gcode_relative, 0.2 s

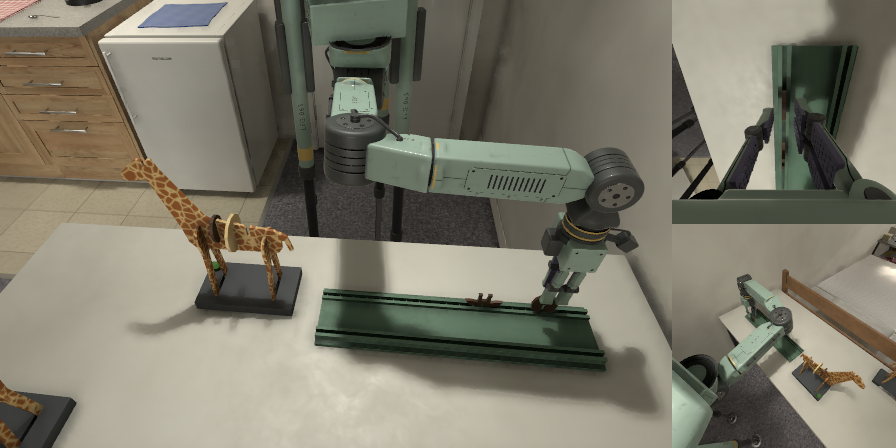R 708 268 85, -1 0 -100, 97 -25 -1, 26. Base. Camera 1120 -151 704, -72 6 -69, 13 99 -5

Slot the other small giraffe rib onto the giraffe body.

G91 G1 X0.0 Y0.1 Z-6.4 A0.0 B0.0 C0.0 S18.0
